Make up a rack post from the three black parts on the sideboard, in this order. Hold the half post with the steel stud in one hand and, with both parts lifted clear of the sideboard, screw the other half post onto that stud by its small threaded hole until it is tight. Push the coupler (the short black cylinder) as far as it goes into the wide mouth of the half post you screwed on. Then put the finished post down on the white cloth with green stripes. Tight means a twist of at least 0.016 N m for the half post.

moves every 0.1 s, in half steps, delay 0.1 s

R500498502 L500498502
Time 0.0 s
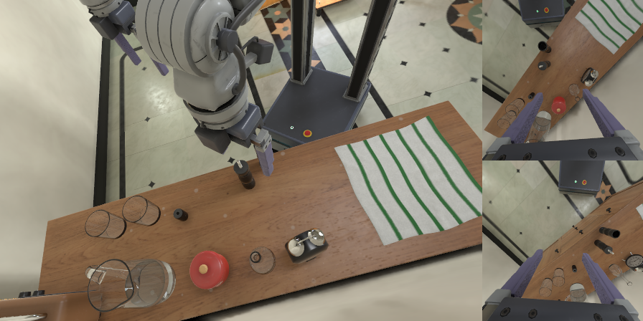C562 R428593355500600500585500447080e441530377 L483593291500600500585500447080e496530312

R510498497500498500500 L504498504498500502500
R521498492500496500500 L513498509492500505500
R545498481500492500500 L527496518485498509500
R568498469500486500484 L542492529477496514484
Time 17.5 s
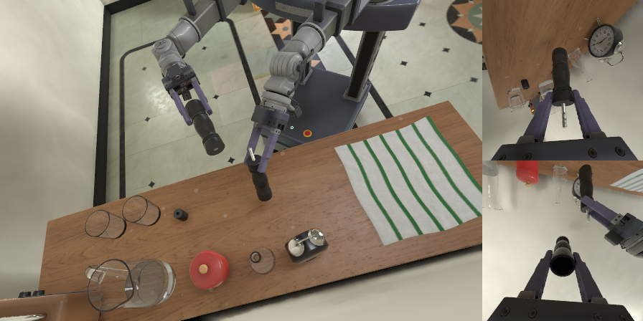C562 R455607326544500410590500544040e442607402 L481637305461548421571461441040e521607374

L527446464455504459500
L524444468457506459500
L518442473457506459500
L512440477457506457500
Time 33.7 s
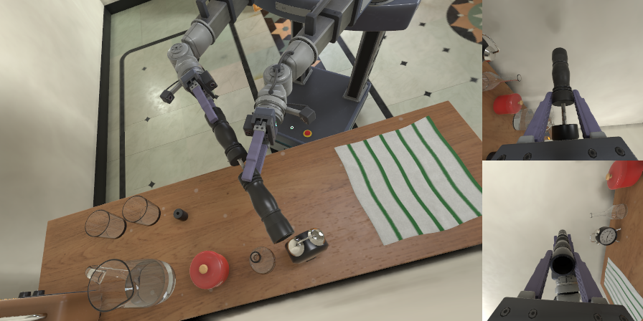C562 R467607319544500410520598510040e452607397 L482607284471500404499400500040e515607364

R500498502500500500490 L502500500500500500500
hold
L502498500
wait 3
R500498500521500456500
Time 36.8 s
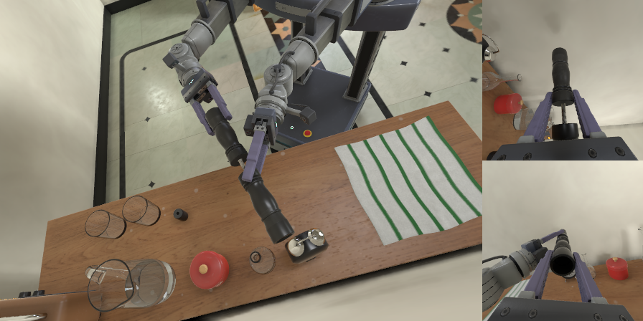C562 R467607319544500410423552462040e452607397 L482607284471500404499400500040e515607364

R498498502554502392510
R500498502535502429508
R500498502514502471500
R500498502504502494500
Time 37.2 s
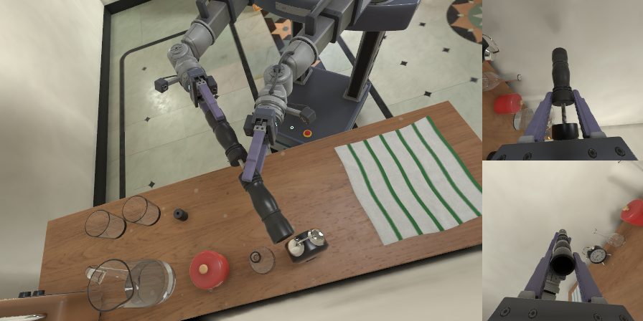C562 R467607319544500410478597489040e452607397 L482607284471500404499400500040e515607364

R500498502496500506500
R500498500477500546500
R500498500457500588500
R502498500446500610500
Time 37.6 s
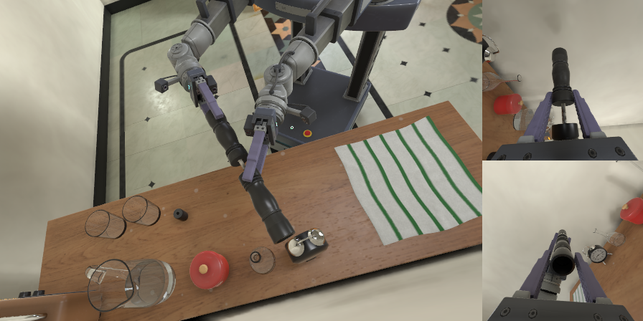C562 R467607319544500410470594485048e452607397 L482607284471500404499400500040e515607364

R502498502443500617500
R502498502443500617500
R500498502443500615500
R500498500443500617500
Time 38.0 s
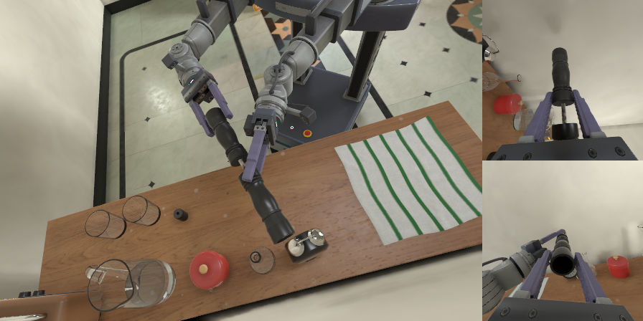C562 R467607319544500410416535459048e452607397 L482607284471500404499400500040e515607364

R500498500443500615500
R500498500443500617500
R500498502443500617500
R500498502443500617500
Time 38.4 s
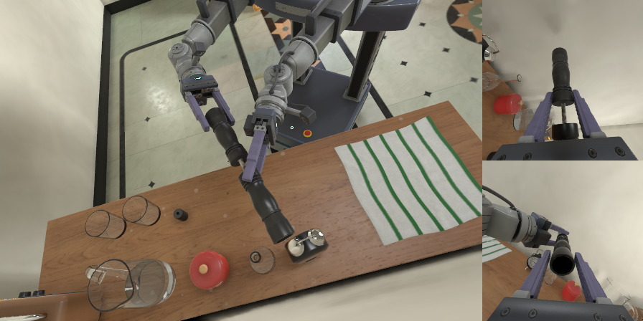C562 R467607319544500410423448463048e452607397 L482607284471500404499400500040e515607364

R500498502443500619500
R500498500445500615500
R502498500443500617500
R502498500443500617500
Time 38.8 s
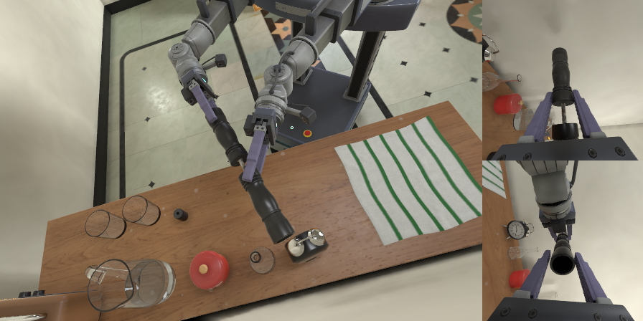C562 R467607319544500410488401494048e452607397 L482607284471500404499400500040e515607364

R500498502443500617500
R500500502443500617500
R500500502443500617500
R502498500443500617500
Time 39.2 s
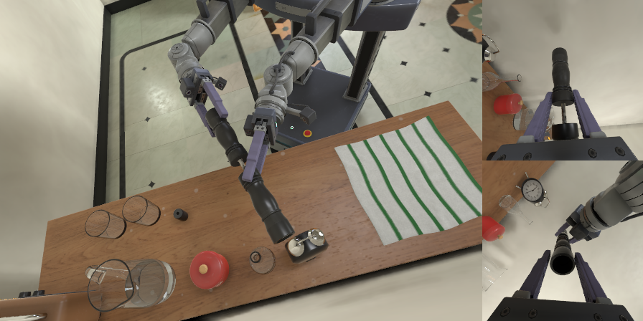C562 R467607319544500410563428530048e452607397 L482607284471500404499400500040e515607364

R500498500443500617500
R500498500443500617500
R500498502443500617500
R502498502445500615500
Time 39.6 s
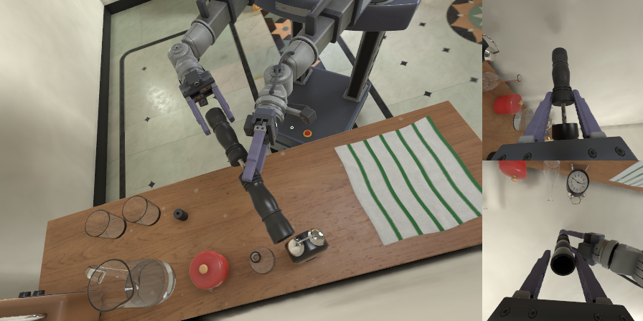C562 R467607319544500410589510544048e452607397 L482607284471500404499400500040e515607364

R500498502443500617500
R500498500443500617500
R500498500446500610460
R502498502463500573460
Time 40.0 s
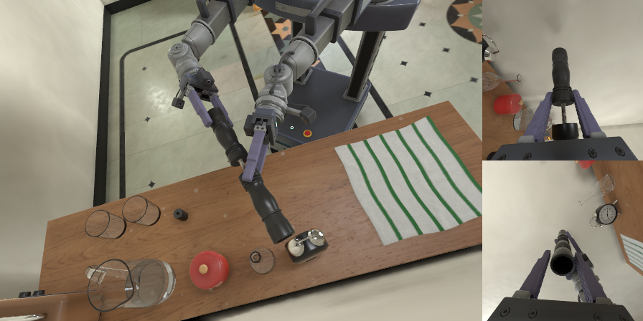C562 R467607319544500410549584524048e452607397 L482607284471500404499400500040e515607364

R502498502484500531460
R500498502496500506460
R500498500500500500490
R500498500500500498490
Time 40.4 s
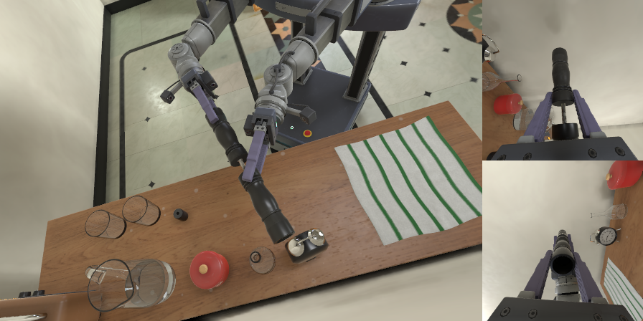C562 R467607319544500410519598509040e452607397 L482607284471500404499400500040e515607364

R500498500500500498490
hold
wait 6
R500498502521500456500
R500498502543500410500
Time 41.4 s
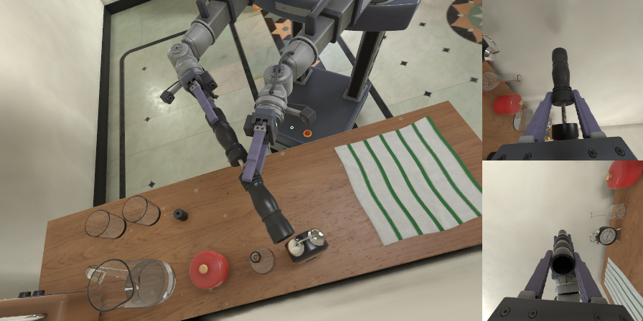C562 R467607319544500410522597511040e452607397 L482607284472500404499400500040e515607364

R500498502555500385500
R500498500555502383500
R500498500555502385500
R500498500557502383500
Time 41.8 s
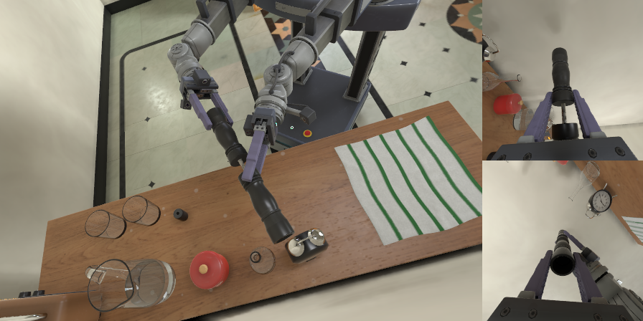C562 R467607319544500410575555537040e452607397 L482607284471500404499400500040e515607364

R500498500557502383500
R500498500557502383500
R500498500557502383500
R500498500557502383500
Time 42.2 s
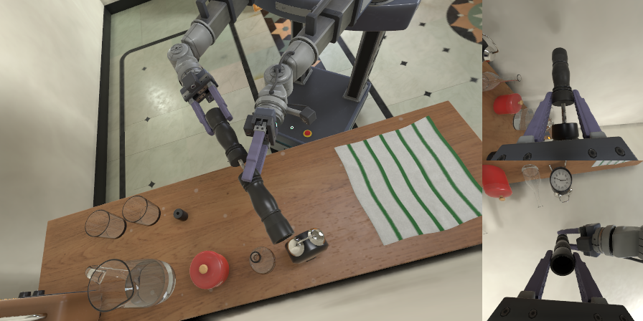C562 R467607319545500411581458540040e452607397 L482607284471500404499400500040e515607364

R498498500557502383500 L500498502500500500500
R498498500555502385500
R500498500557502385500
R500498500557502385500
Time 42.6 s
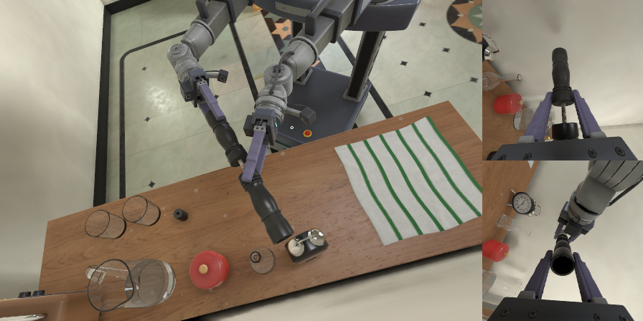C562 R467607319545500411531406515040e452607396 L482607284471500404499400500040e515607364

R500498500557502383500
R500498500557502383500
R500498500557502383500
R500498500557502383500
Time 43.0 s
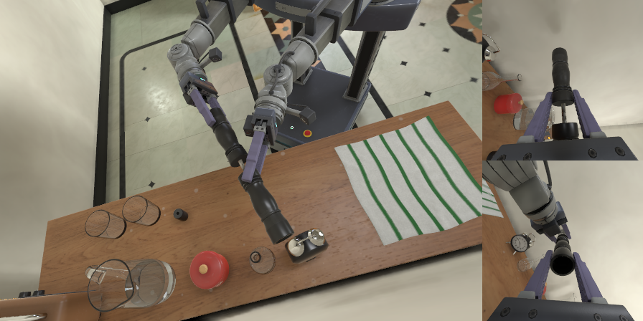C562 R467607319545500410454414477040e452607396 L482607284471500404499400500040e515607364

R500498500557502383500
R500498500557502383500
R500498500557502383500
R500498500557502383500
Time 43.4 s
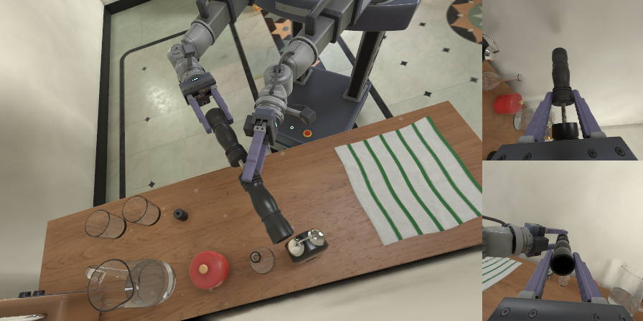C562 R467607319544500410410498456040e452607396 L482607284471500404499400500040e515607364

R500498500557502383500
R500498500557500383500
R500498500557500383500
R500498502552502392510
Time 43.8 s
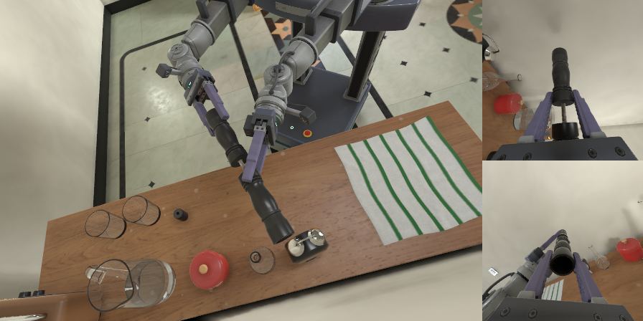C562 R467607319544500410443577472040e452607396 L482607284471500404499400500040e515607364

R502498502535502427508
R502498500516500469500
hold
hold
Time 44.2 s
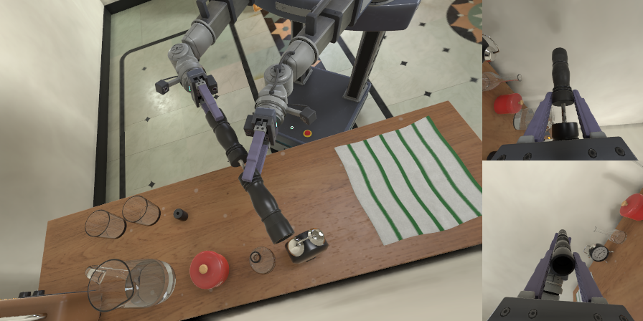C562 R467607319544500410480598490041e452607397 L482607284471500404499400500040e515607364

hold
R500498502495500508500
R500498502477500546500
R500498502456500586500
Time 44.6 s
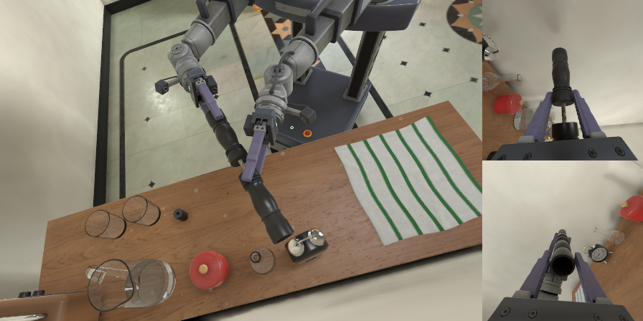C562 R467607318544500410479597490048e452607396 L482607284471500404499400500040e515607364

R502498502446500610500
R502498502443500617500
R500498500443500617500
R500498500443500615500
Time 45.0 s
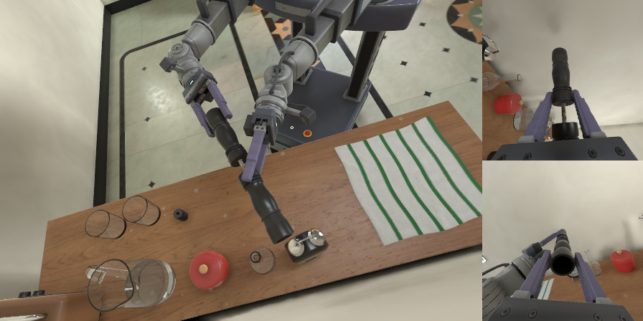C562 R467607319544500410420545461048e452607397 L482607284471500404499400500040e515607364

R500498500443500615500
R500498502443500617500
R500498502443500617500
R500498502443500615500
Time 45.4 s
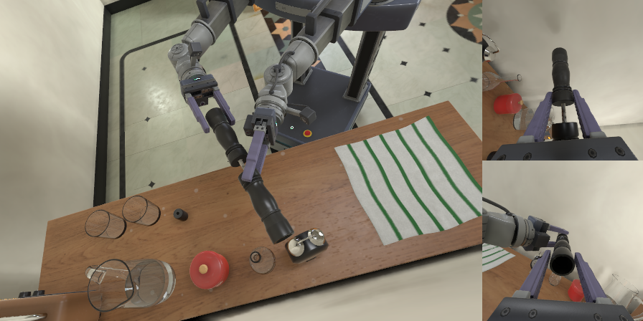C562 R467607319544500410418458460048e452607396 L482607284471500404499400500040e515607364

R500498500443500617500
R500498500443500617500
R502498500445500615500
R502498502443500617500
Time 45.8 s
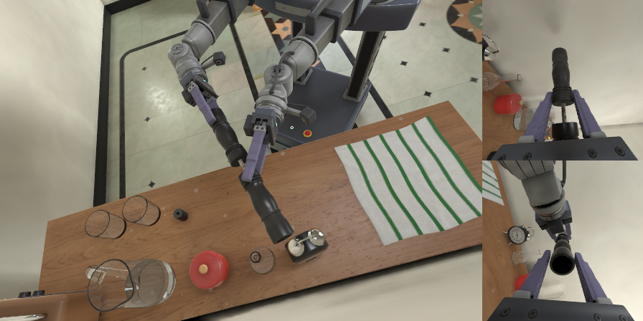C562 R467607319544500410478403489048e452607397 L482607284471500404499400500040e515607364

R502498502443500619500
R500498502443500619500
R500498500443500619500
R500498500443500617500
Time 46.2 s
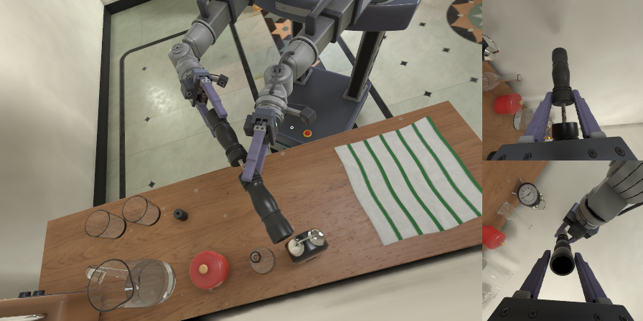C562 R467607319544500410546414523048e452607397 L482607284471500404499400500040e515607364

R500498500445500617500
R500498502443500617500
R500498502445500615500
R500498502443500617500
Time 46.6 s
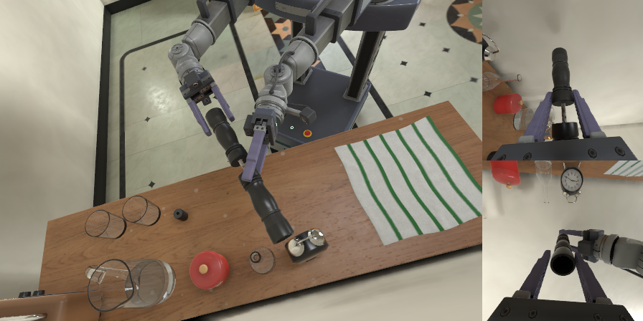C562 R467607319544500410590498544048e452607397 L482607284471500404499400500040e515607364

R500498500443500619500
R502498500443500617500
R502498502443500617500
R502498502446500610460
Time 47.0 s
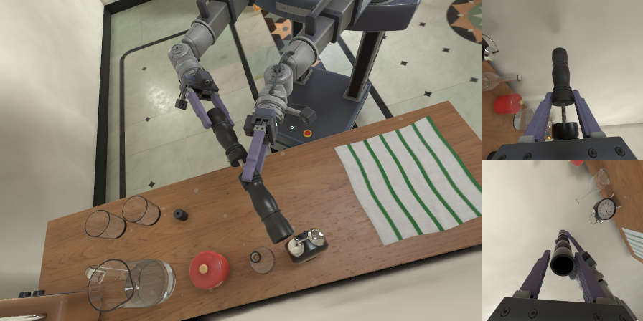C562 R467607318544500410558577528048e452607396 L482607284471500404499400500040e515607364

R500498502463500573460
R500498500486500529460
hold
hold
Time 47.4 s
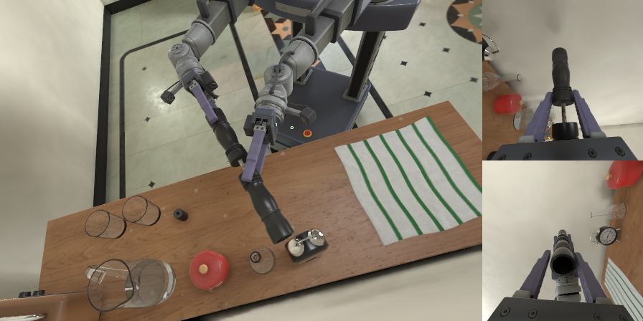C562 R467607319544500410520598510046e452607397 L482607284471500404499400500040e515607364

R500498502500500500460
hold
hold
R500498500521500456500
R500498500543500410500
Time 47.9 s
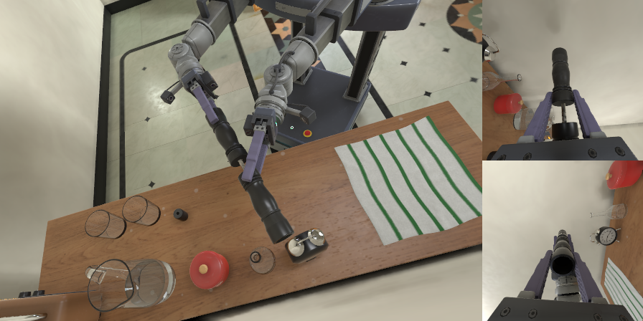C562 R467607319544500410520598510041e452607397 L482607284471500404499400500040e515607364

R500498500555500383500
R500498502555500383500
R500498502555500383500
R500498502555502383500
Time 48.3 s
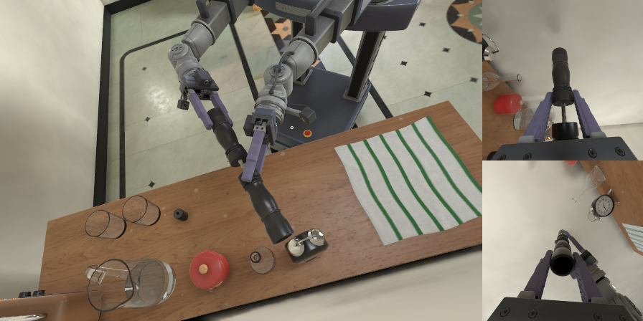C562 R467607319544500410575555537041e452607396 L482607284471500404499400500040e515607364

R500496500557502383500
R500496500555502383500
R500498500557502383500
R500498500557502383500
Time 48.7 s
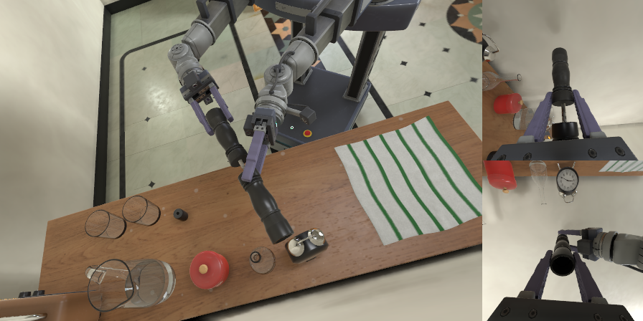C562 R467607319544500410585469542041e452607396 L482607284471500404499400500040e515607364

R500498500557502383500
R498498500557502383500
R498498500557502383500
R500498500557502383500
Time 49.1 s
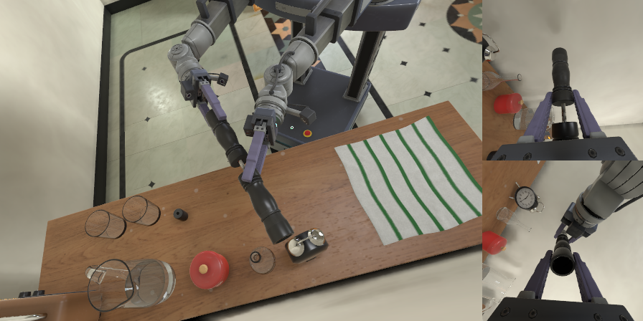C562 R467607318544500410532406516041e452607396 L482607284471500404499400500040e515607364

R500498502557502383500
R500498502557502383500
R500498502557500383500
R500498500557500383500
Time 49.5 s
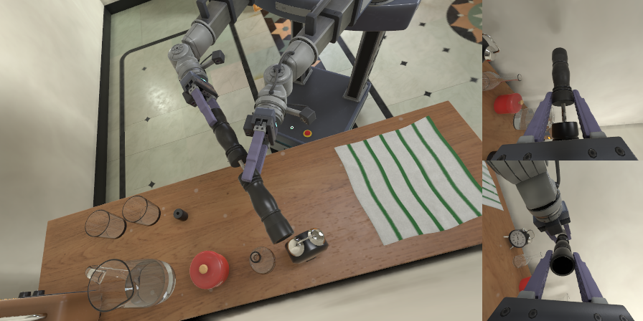C562 R467607318544500410454414477041e452607396 L482607284471500404499400500040e515607364

R500498500557500381500
R500498502557502383500
R500498502557502383500
R500498500557500383500
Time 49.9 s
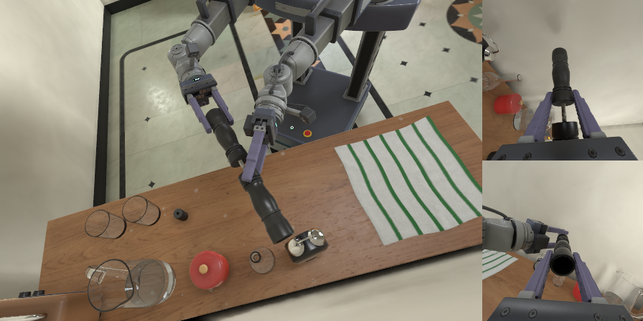C562 R467607318544500410411487456041e452607396 L482607284471500404499400500040e515607364

R500498500557500383500
R500498500557502383500
R500498502557502383500
R500498502552502392510
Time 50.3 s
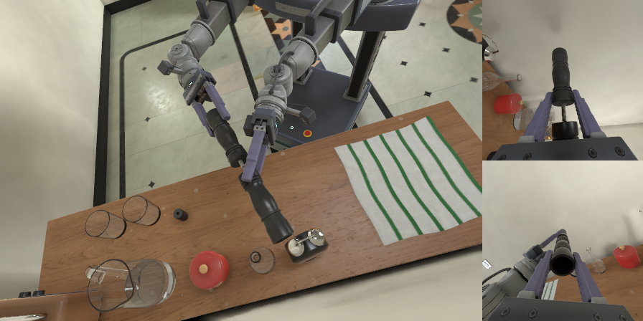C562 R467607318544500410429561465041e452607396 L482607284471500404499400500040e515607364

R500498500535500429507
R500498500514500469500
hold
R500498502500502500500
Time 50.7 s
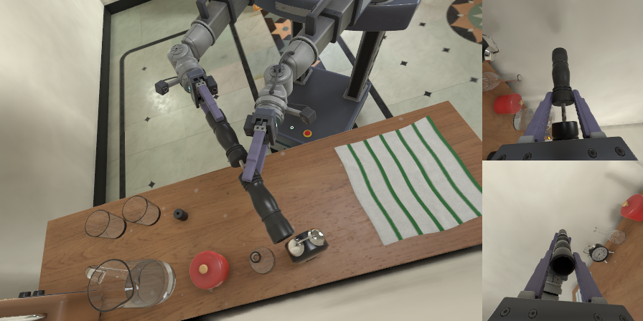C562 R467607318544500410480598490041e452607396 L482607284471500404499400500040e515607364

hold
hold
hold
R500498502497500508500
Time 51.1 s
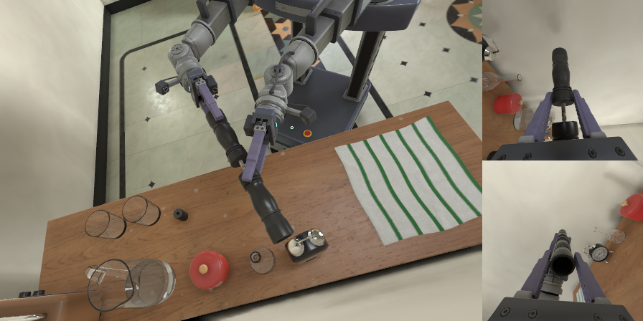C562 R467607318544500410480598490048e452607396 L482607284471500404499400500040e515607364

R500498500477500544500
R500498500458500585500
R502498500446500610500
R502498502443500615500
